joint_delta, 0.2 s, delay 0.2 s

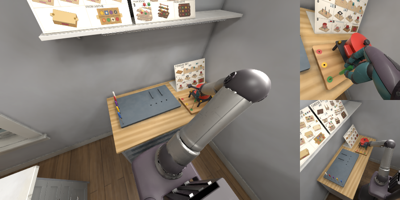R joints 78 38 26 99 -61 10 46, 386 -475 202, 3 -4 -100, 62 -78 5, 4, tips 15 36 124, 24 55 126, 6 55 126, -10 39 60, -21 40 56. Torso joints 810. Base. Camera 13 120 833, 60 -26 -76, -39 -92 0

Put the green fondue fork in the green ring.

R588488598503545528433496t501510497i499494498m500494498r500500499l501500500 B500500500
